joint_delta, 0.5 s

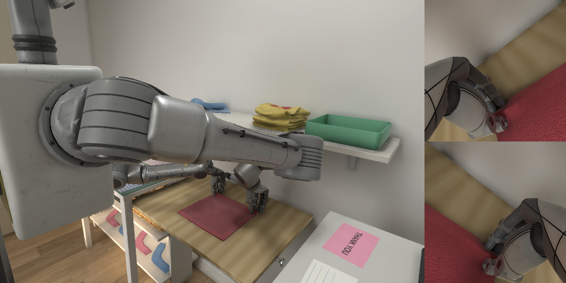R joints 68 33 -84 72 -137 50 -109, 706 -83 744, 0 1 -100, 100 3 0, 14, tips 15 32 134, 25 61 136, 7 63 135, -11 61 132. L joints 31 16 -38 84 5 -71 48, 701 120 744, 0 0 -100, -100 -3 0, 15, tips 16 -33 135, 25 -65 135, 6 -63 135, -12 -62 132. Torso joints 721. Base. Camera -68 -563 1299, 70 66 -29, 69 -72 2

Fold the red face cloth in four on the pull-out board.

R498498499497494498503490t500500500i500490498m500490500r500491500 L499500499495497507501491t500500499i500510500m500510500r500511499 B500500500
